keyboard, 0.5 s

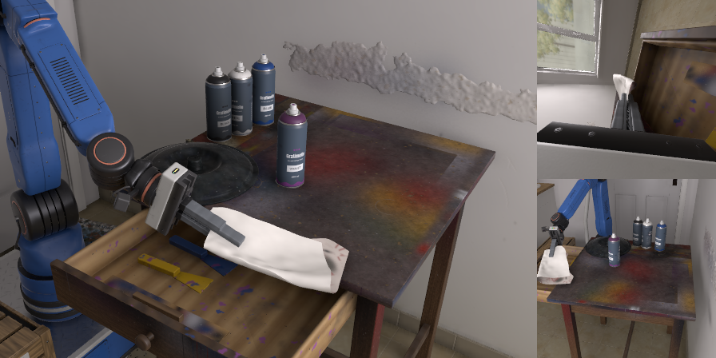R -45 632 862, 85 38 -36, -34 92 16, 2. Camera 1481, 1 50 86, 100 -2 0

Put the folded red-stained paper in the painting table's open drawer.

> a61 f47 s29 i1 e8 j2 x2
